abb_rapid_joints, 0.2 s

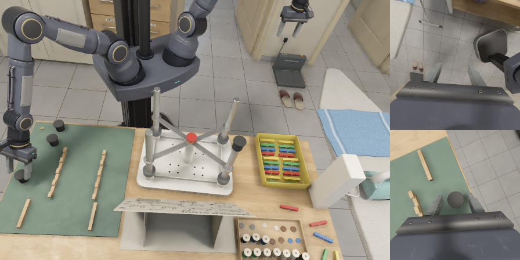R joints 78 35 9 96 -10 4 -13, 260 -692 63, 28 -37 -88, -80 -60 0, 60. L joints 13 9 -23 77 -13 83 -63, 365 505 383, 0 0 -100, -46 -89 0, 65. Torso joints 581. Base. Camera 981 -544 1061, -44 43 -79, 57 81 13
T_ROB_R: MoveAbsJ [77.9,35.2,8.9,96.0,-10.2,3.9,-13.0], vmax, fine, tool0;
T_ROB_R: g_MoveTo 60.3;
T_ROB_L: MoveAbsJ [13.2,8.7,-22.7,76.9,-12.9,83.3,-62.8], vmax, fine, tool0;
T_ROB_L: g_MoveTo 65.2;
Set_torso [581.2];
Set_base [0.0,0.0,0.0];

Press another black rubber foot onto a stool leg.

T_ROB_R: MoveAbsJ [77.8,37.8,8.4,95.1,-10.4,2.1,-13.2], vmax, fine, tool0;
